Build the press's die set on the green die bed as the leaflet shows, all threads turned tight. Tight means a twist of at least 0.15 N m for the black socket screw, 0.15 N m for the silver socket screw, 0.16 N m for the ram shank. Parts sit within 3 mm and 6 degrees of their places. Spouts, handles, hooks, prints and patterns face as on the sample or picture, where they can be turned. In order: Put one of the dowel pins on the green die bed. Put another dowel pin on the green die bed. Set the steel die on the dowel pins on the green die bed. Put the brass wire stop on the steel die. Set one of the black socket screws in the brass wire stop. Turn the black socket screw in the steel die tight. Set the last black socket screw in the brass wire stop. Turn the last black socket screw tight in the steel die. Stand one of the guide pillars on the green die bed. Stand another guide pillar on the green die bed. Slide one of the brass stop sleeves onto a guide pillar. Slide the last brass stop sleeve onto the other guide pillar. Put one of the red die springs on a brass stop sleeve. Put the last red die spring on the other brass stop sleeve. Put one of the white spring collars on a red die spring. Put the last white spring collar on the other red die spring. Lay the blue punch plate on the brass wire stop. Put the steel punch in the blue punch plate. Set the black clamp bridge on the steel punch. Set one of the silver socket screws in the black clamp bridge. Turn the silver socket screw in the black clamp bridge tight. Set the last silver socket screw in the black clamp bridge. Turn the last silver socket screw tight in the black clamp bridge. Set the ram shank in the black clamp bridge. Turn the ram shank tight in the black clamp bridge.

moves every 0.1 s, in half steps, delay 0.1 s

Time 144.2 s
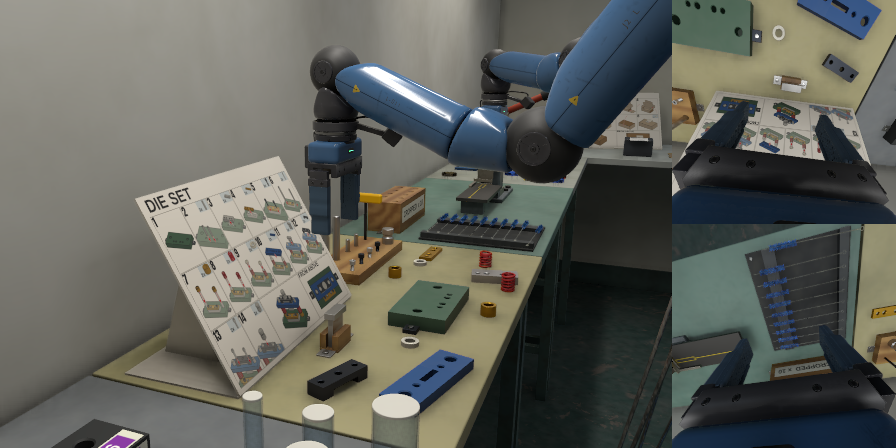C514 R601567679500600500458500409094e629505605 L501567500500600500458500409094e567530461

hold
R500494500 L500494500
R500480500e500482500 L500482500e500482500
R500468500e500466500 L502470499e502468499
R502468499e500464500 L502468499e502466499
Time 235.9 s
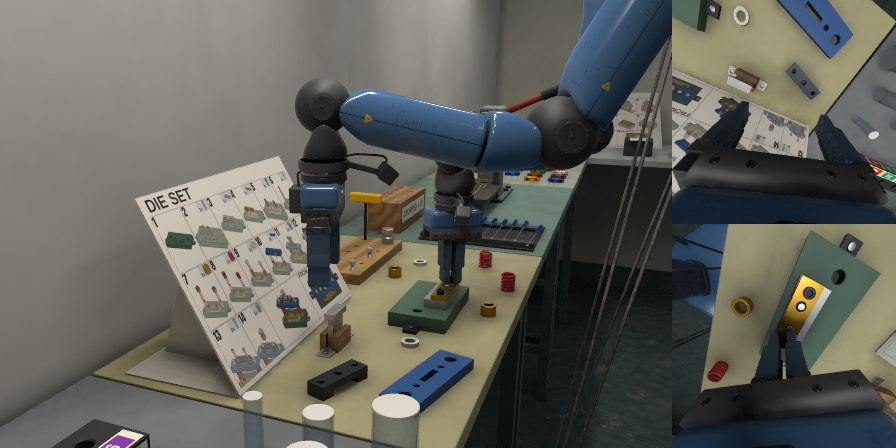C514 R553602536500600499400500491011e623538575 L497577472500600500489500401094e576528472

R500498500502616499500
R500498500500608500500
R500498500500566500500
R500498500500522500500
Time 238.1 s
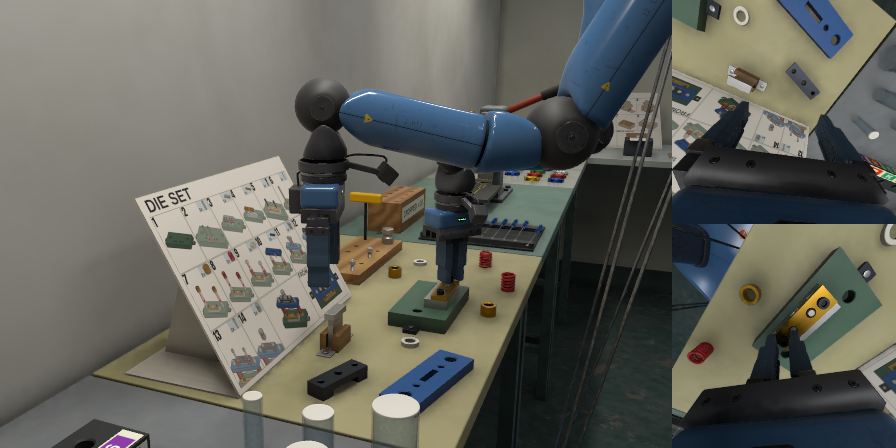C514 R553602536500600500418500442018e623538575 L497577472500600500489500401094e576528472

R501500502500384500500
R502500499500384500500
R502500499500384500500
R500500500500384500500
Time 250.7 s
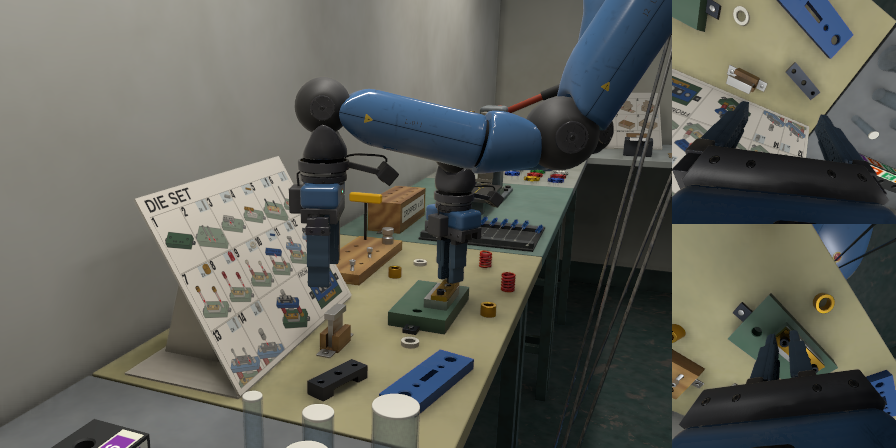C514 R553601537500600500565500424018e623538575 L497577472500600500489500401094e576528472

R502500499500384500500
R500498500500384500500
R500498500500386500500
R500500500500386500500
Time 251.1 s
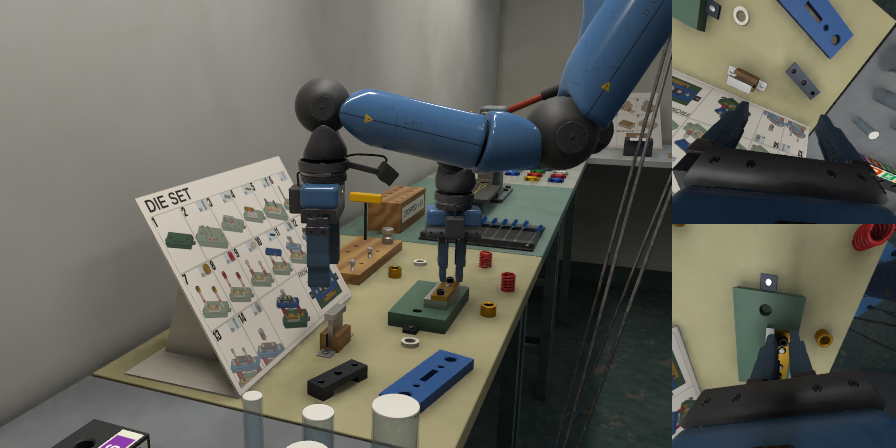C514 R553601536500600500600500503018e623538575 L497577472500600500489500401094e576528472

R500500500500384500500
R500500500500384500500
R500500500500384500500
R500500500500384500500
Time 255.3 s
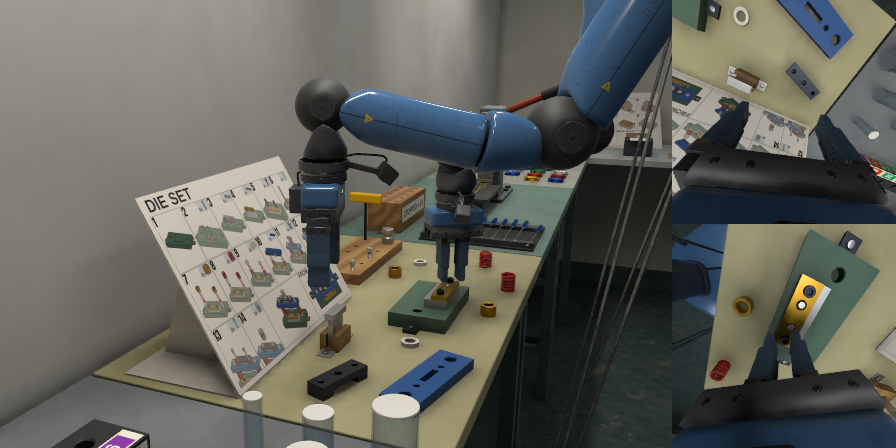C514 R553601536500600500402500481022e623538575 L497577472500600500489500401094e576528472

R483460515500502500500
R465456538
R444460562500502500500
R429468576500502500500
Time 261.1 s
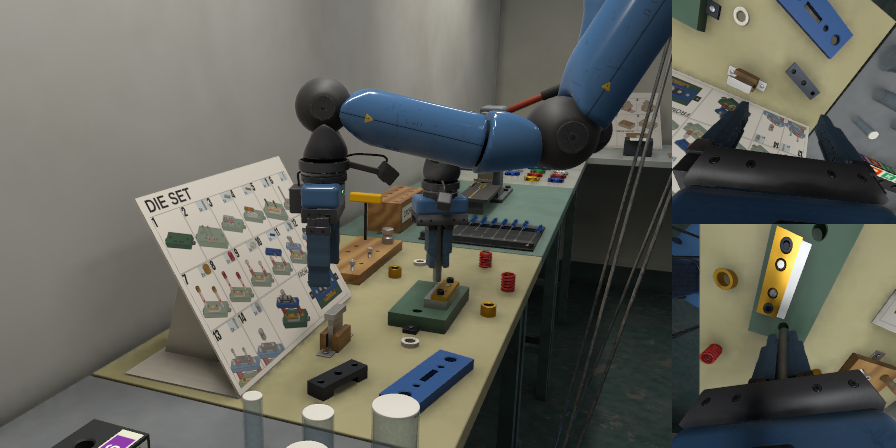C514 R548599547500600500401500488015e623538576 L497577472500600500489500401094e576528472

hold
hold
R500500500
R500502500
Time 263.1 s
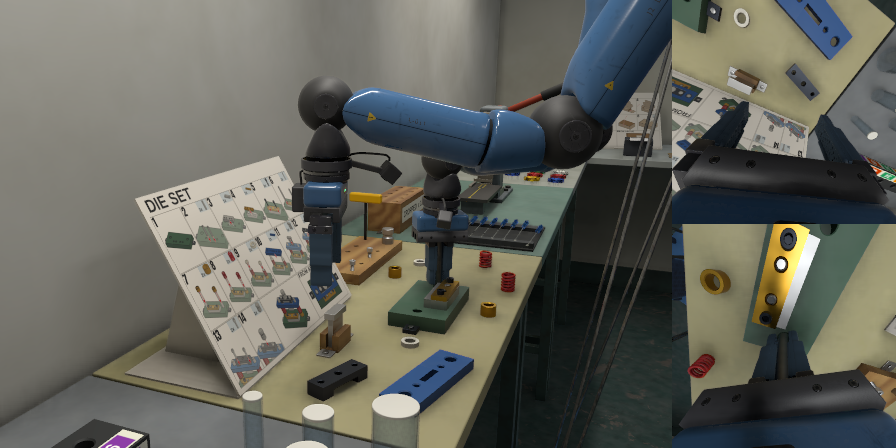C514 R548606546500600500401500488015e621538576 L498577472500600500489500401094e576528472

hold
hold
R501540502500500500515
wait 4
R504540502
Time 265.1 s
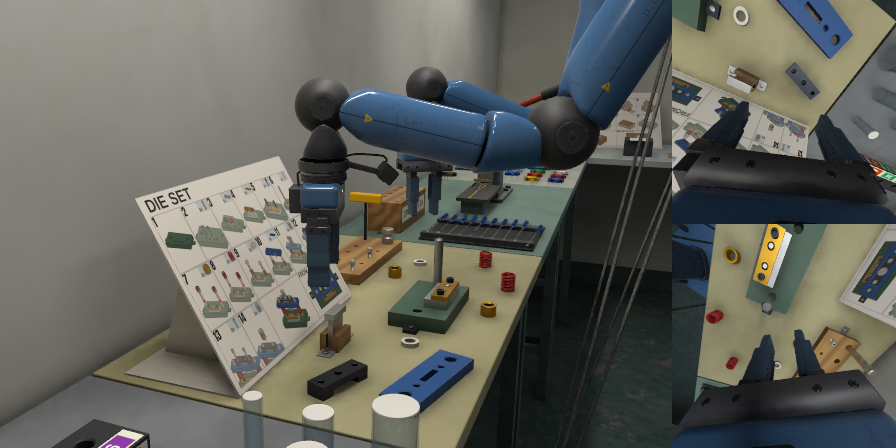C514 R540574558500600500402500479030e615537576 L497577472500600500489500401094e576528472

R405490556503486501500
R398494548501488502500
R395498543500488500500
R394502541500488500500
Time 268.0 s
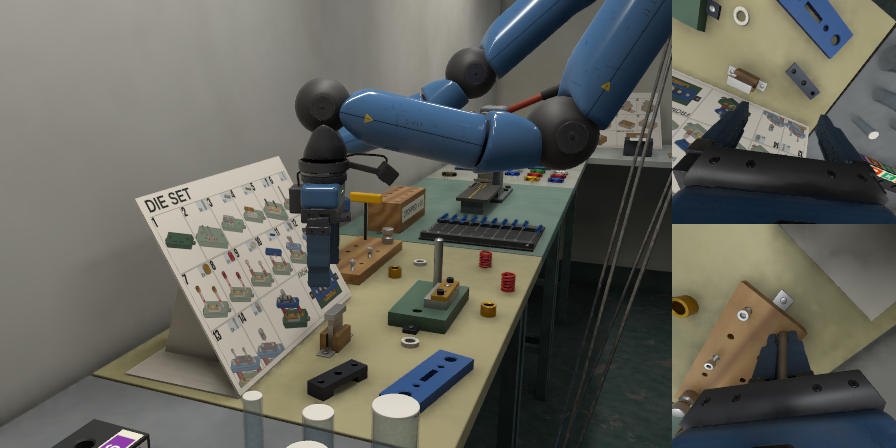C514 R495606580500600500411500455015e566511580 L497577472500600500489500401094e576528472

R510444494
R523438484
R549452465
R572470445500502500500
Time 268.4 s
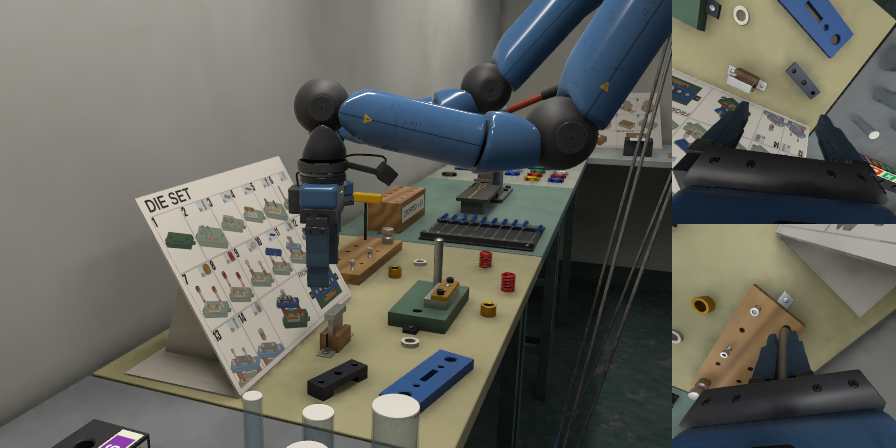C514 R497596579500600500411500455015e575519579 L497577472500600500489500401094e576528472

R581486425500514500500
R577494411499526498500
R569498402499534498500
R560498395500540500500
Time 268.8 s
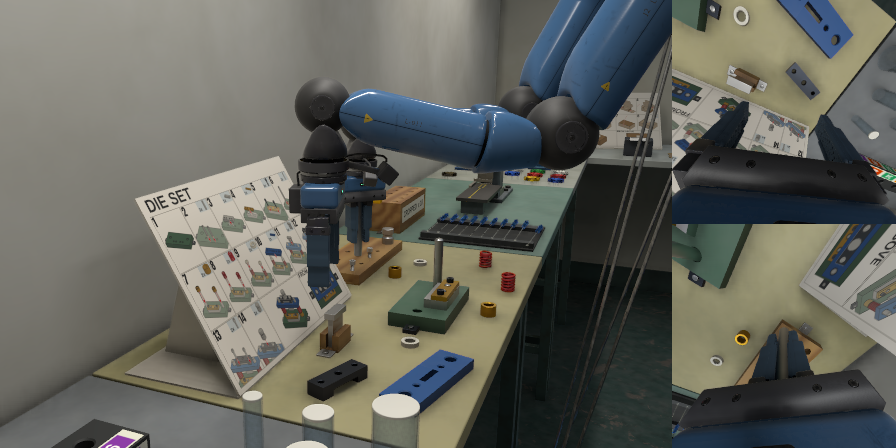C514 R513591563500600500407500464015e593530574 L497577472500600500489500401094e576528472

R555498391500542500500
R550498390499542498500
R549498388499540498500
R546500392498540501500
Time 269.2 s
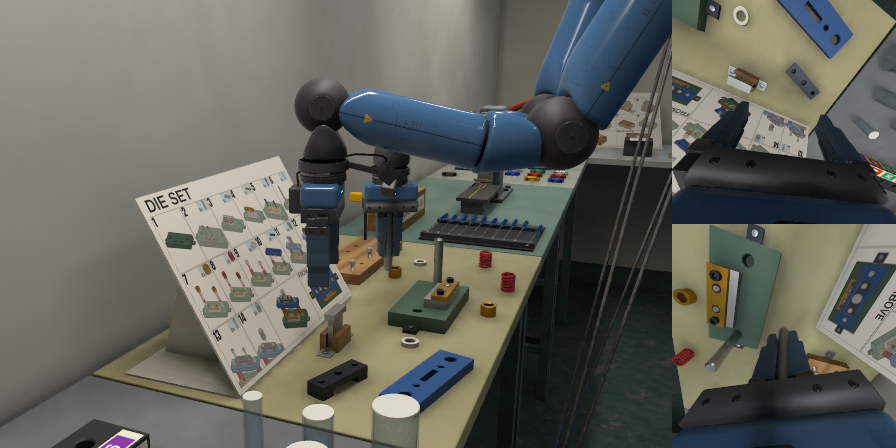C514 R526591539500600501400500495015e601532568 L497577472500600500489500401094e576528472

R540514408498542501500
R531530427499540498500
R518538456499536498500
R507538481498530501500
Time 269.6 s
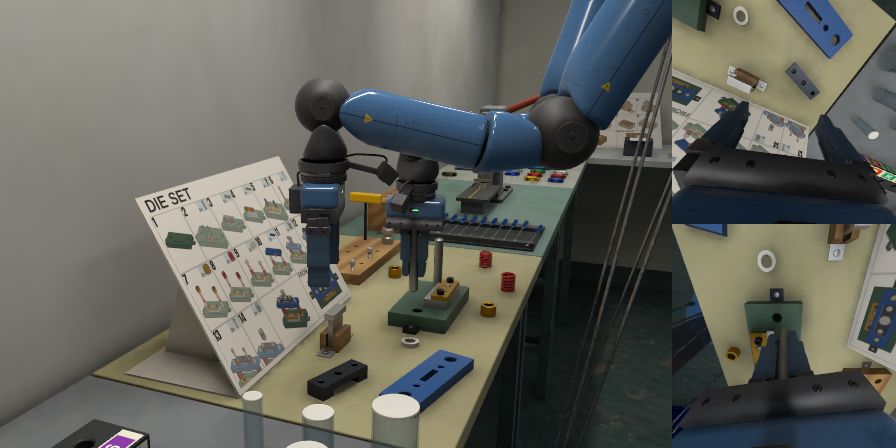C514 R535595519500600501403500526015e602532561 L497577472500600500489500401094e576528472

R501524495498518501500
hold
hold
hold
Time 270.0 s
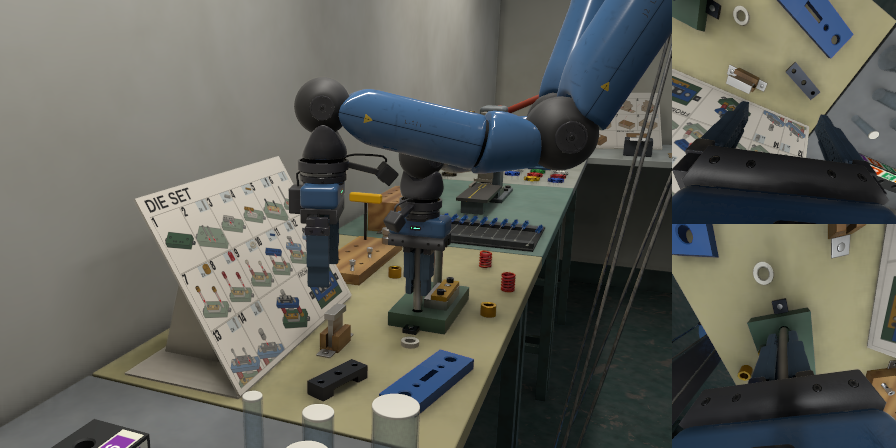C514 R536600516500600500408500540015e602531560 L497577472500600500489500401094e576528472

R501500502
R501502502
R501506502
R501510502
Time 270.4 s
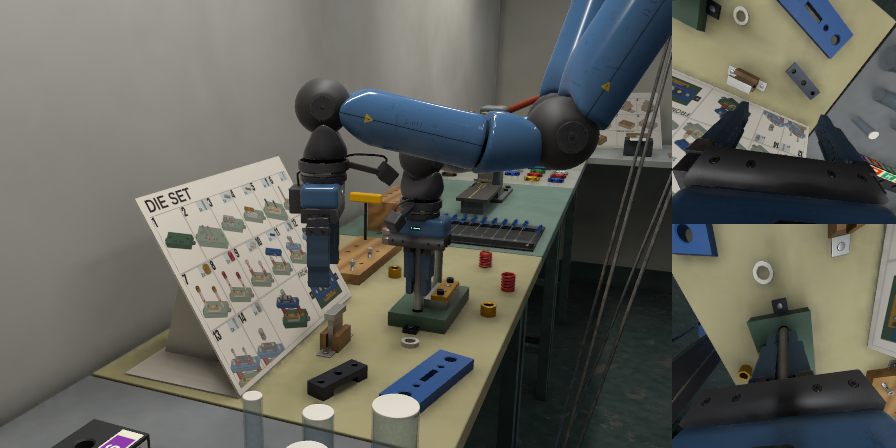C514 R536600517500600500408500540015e602531560 L497577472500600500489500401094e576528472

R500512500
R500514500
R500520500
R500526500
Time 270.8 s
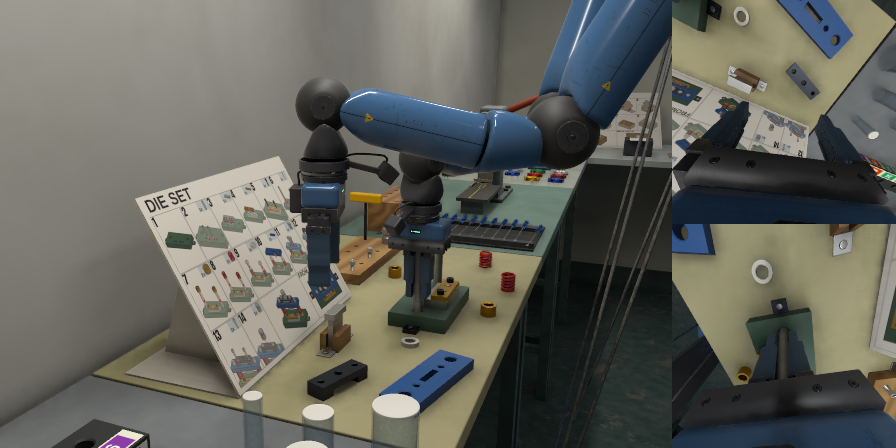C514 R536602517500600500408500540015e601531560 L497577472500600500489500401094e576528472

R501530502
R501534502
R501540502
R501542502
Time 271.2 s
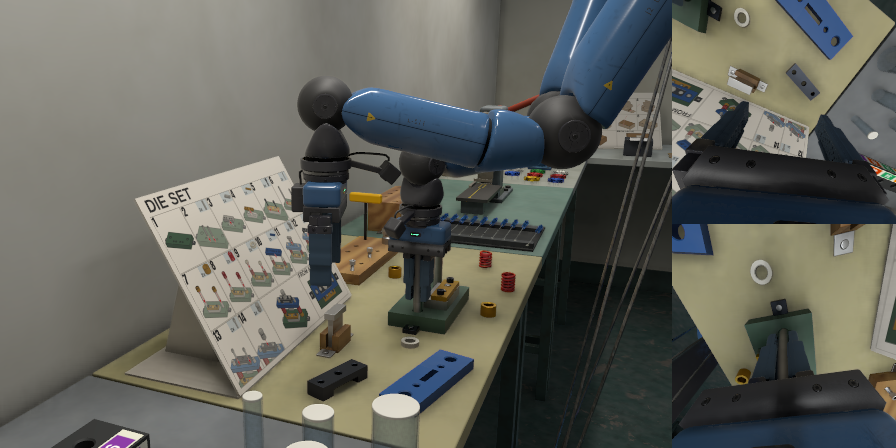C514 R536603517500600500408500540015e601531560 L498577473500600500489500401094e576528472

R501542502
R501540502
R501536502
R501534502
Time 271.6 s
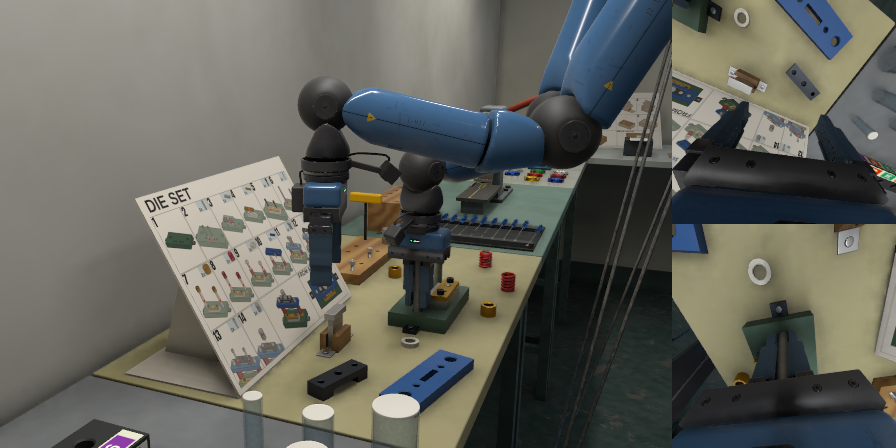C514 R536606517500600500408500540015e600530559 L498577473500600500489500401094e576528472

R501536502
R501538502
hold
hold
R501538502500500500515
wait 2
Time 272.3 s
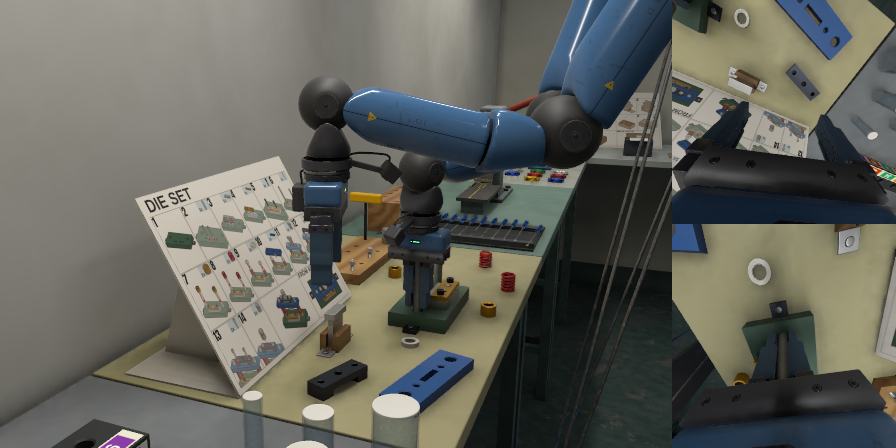C514 R536606517500600500408500539015e600530559 L498577473500600500489500401094e576528472

hold
hold
hold
R505524504
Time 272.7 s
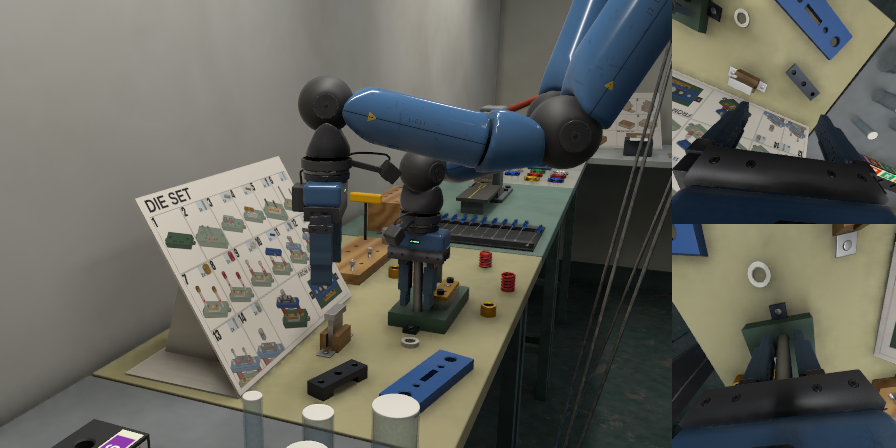C514 R535606516499600499408499539030e600530559 L498577473500600500489500401094e576528472

R507496503
R505458504
R500412500
R504396502500500500516
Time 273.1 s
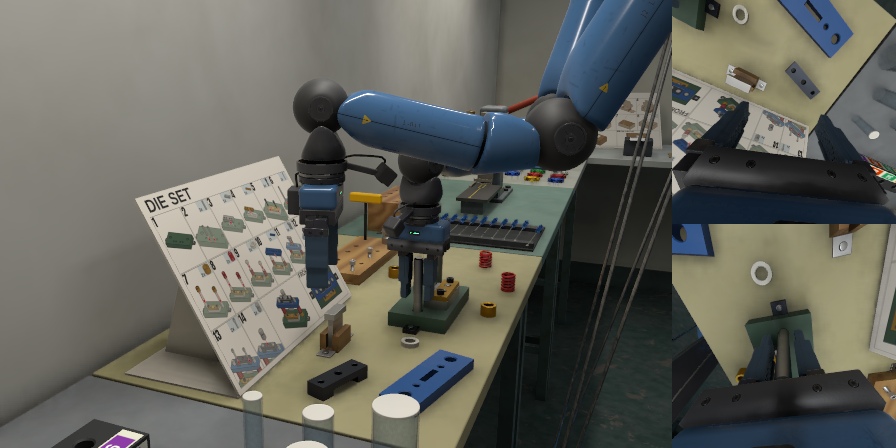C514 R535600516500600500408500539030e602531560 L496578472500600500489500401094e576528472

R505402504
R502426515
R498454534
R494486560
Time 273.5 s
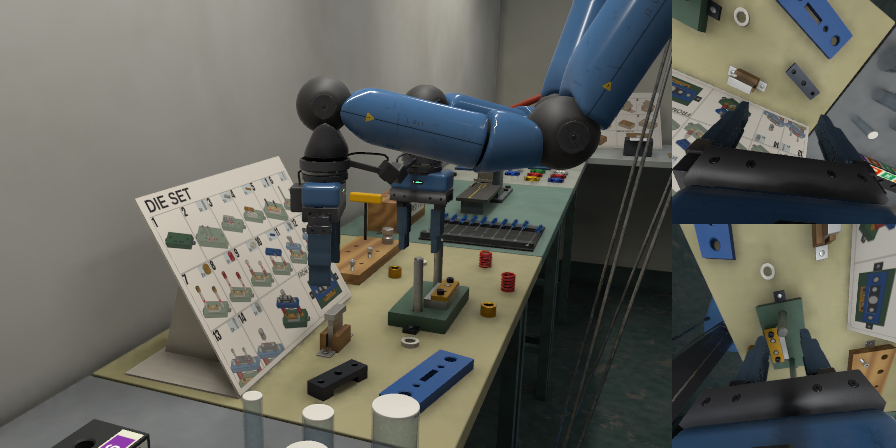C514 R536580519500600500408500539046e603532561 L497577472500600500489500401094e576528472

R492512582
R494530597
R495536606
R495538606
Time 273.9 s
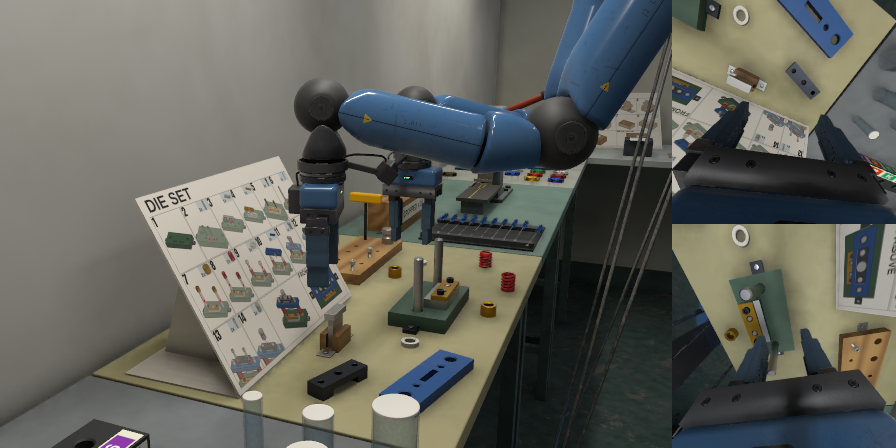C514 R534584538500600500408500539046e606534568 L497577472500600500489500401094e576528472

R493540607
R492542606
R492542606
R492544601
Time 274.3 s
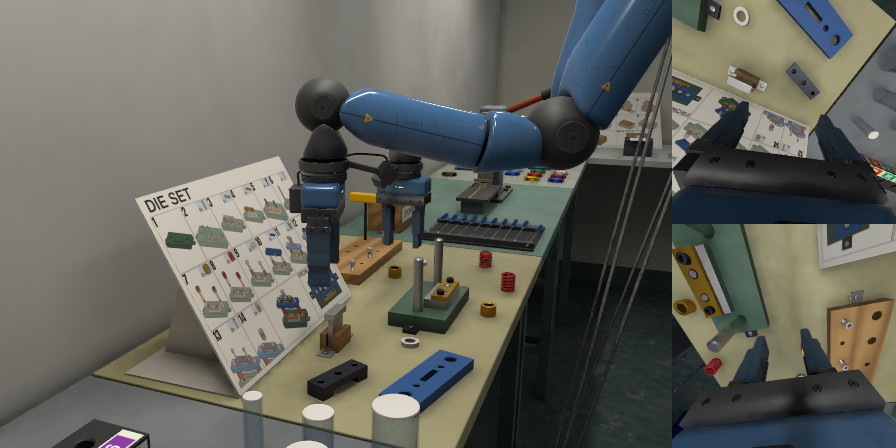C514 R532593562500600500408500539046e611536575 L497577472500600500489500401094e576528472

R494548590
R496546566
R498540534
R498528513
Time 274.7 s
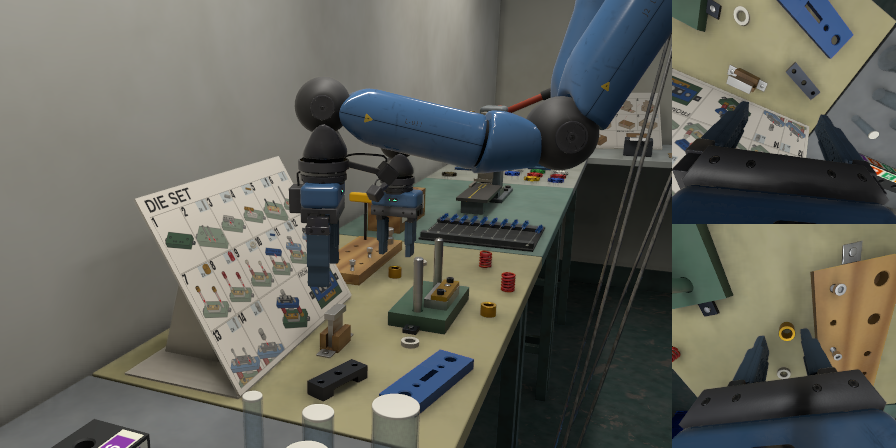C514 R531603579500600500408501540046e611536579 L497577472500600500489500401094e576528472

R499512503
hold
hold
hold
R500514500
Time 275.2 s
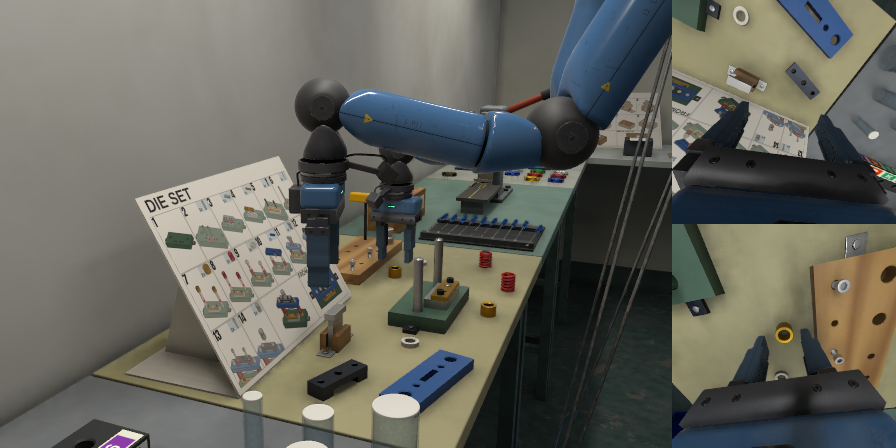C514 R531606580500600500408500539046e610536580 L497577472500600500489500401094e576528472

R500526500
R499526498
R499520498500500500460
R500512500500500500460
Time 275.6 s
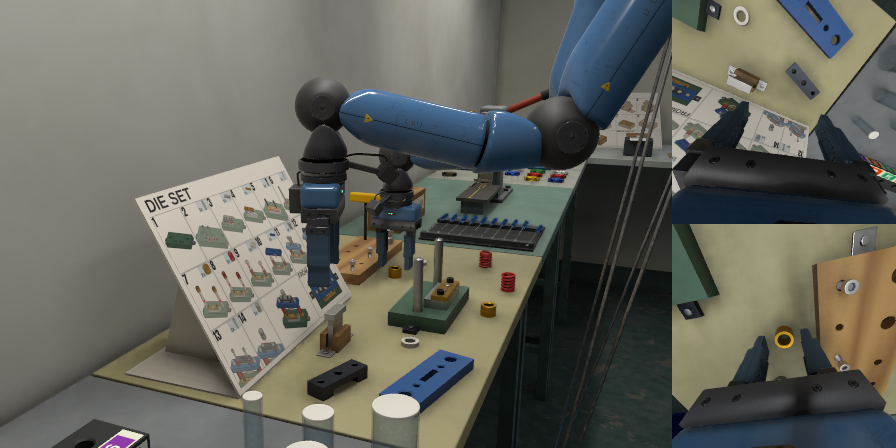C514 R531610580500600500408500539046e609536580 L497577472500600500489500401094e576528472

R500504500500500500460
hold
R502498499500500500466
hold
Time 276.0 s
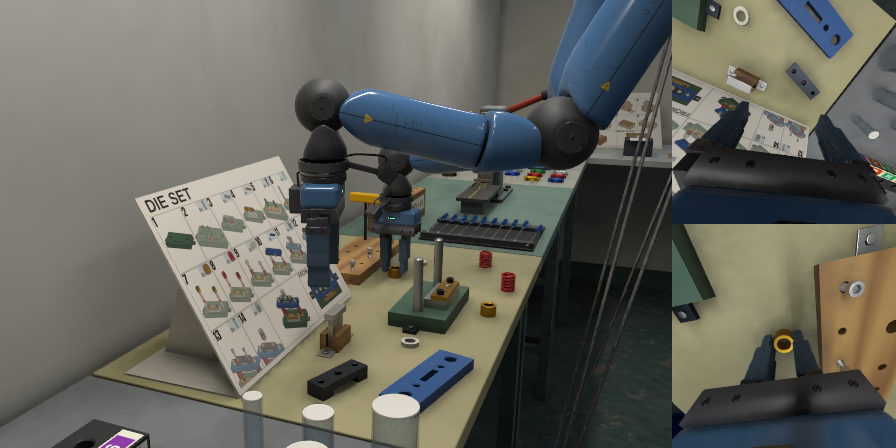C514 R531612580500600500408500539027e609535580 L497577472500600500489500401094e576528472

R500496500
R501474497
R505448492
R515422474
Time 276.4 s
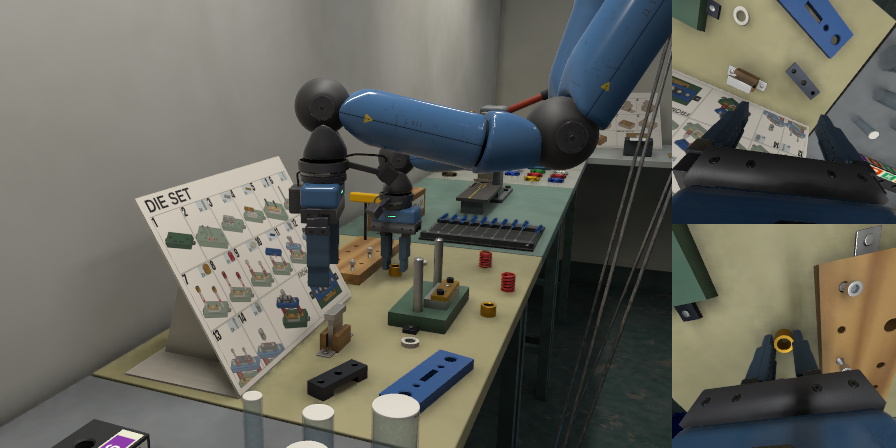C514 R531609580500600500408500539026e610536580 L497577472500600500489500401094e576528472

R525404457
R531396444500500500500
R535402434
R539416425
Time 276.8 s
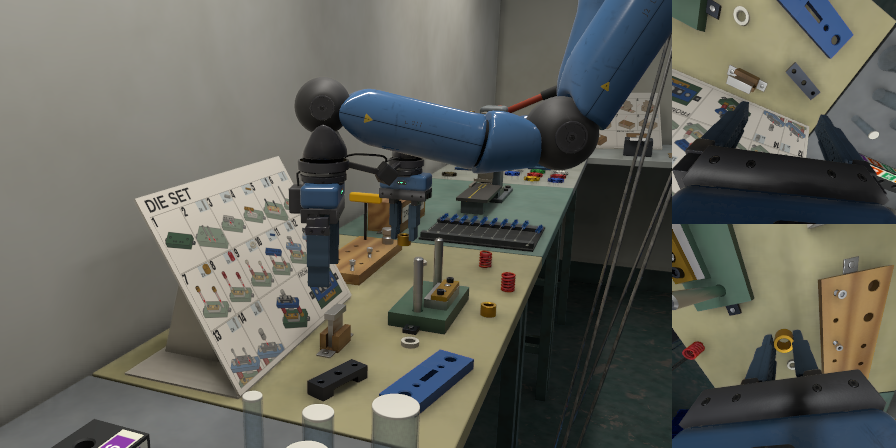C514 R536589571499600500408499539026e616537578 L497577472500600500489500401094e576528472

R543434417
R543468417
R539500425
R527522448
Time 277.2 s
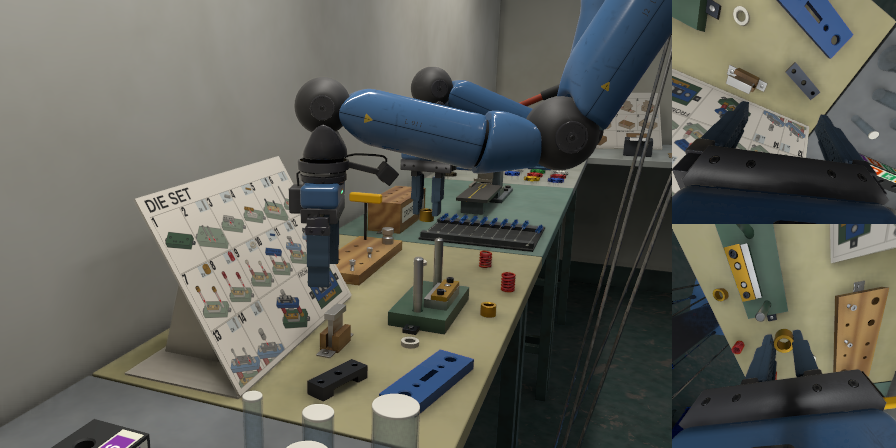C514 R545575554500600501408499539026e619537576 L497577472500600500489500401094e576528472

R514532473
R505522490
hold
R500500500
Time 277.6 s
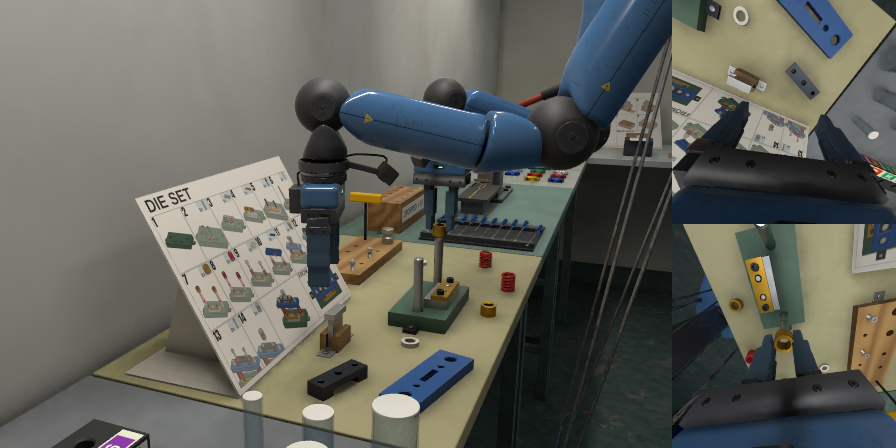C514 R549580546500600500408500540026e621538575 L497577472500600500489500401094e576528472

hold
hold
R500502500
R500504500
R500510500
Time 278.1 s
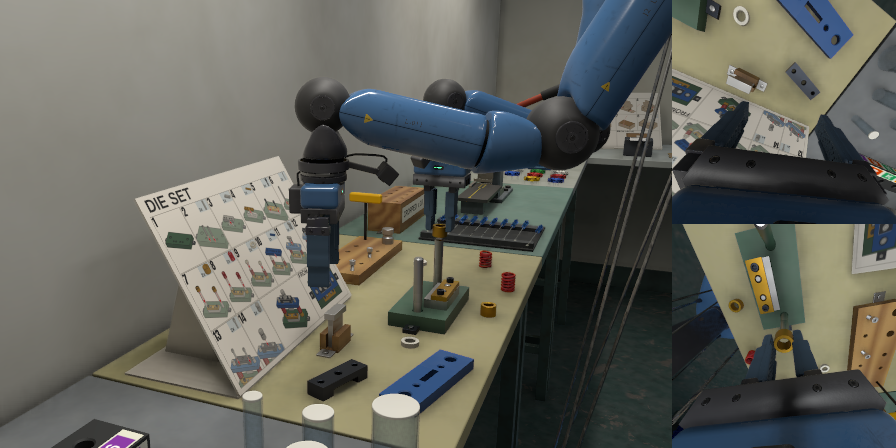C514 R549581546500600500408500539026e621538576 L497577472500600500489500401094e576528472

R500514500
R500518500
R500526500
R500544500
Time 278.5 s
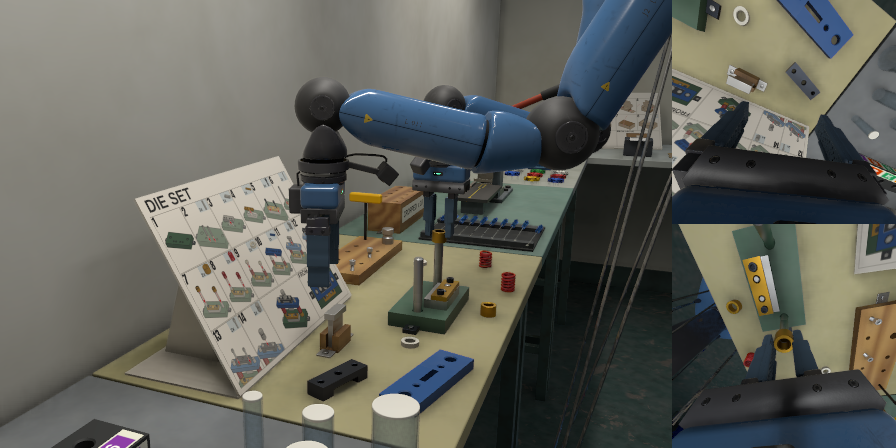C514 R548584546500600500408500539026e622538576 L497577472500600500489500401094e576528472

R500560500
R500568500
R500570500
R502558499
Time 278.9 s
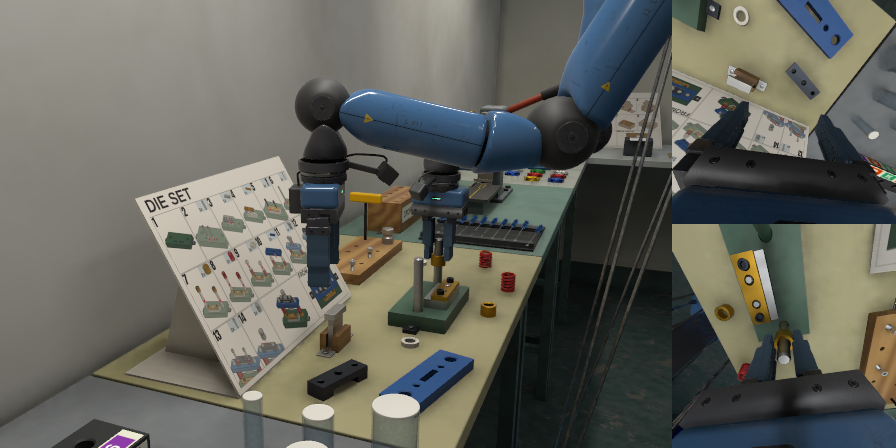C514 R548596546500600500408500539026e622538576 L497577472500600500489500401094e576528472

R502540499
R500520500
hold
hold
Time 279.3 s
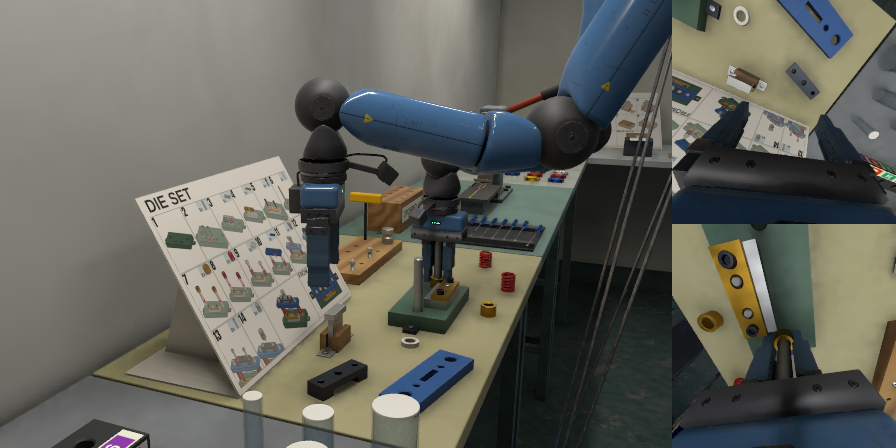C514 R548605546500600500408500539026e622538576 L497577472500600500489500401094e576528472

hold
R501502502500500500516
hold
hold
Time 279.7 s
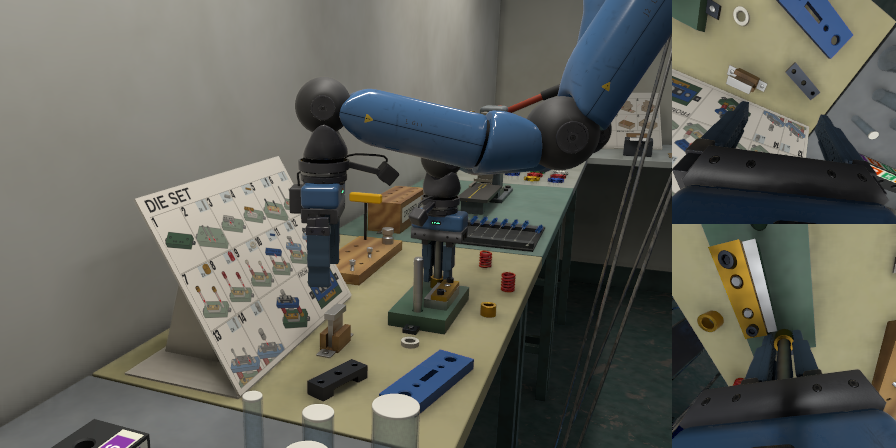C514 R548605546500600500408500539026e622538576 L497577472500600500489500401094e576528472

hold
R500500500
hold
R500494500
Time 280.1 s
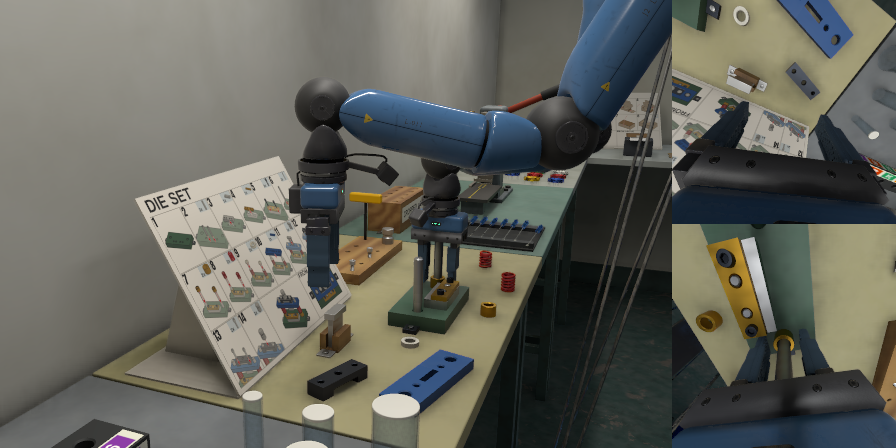C514 R548606546500600500408500539042e622538576 L497577472500600500489500401094e576528472

R500470500
R500442500
R502416499
R502400499500500500504
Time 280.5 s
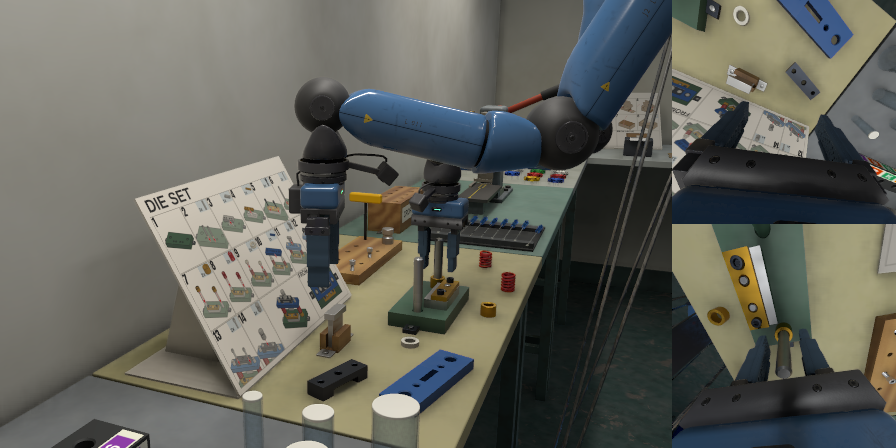C514 R548597546500600500408500539042e623538576 L497577472500600500489500401094e576528472

R500408493
R500428484
R501462467
R506494452
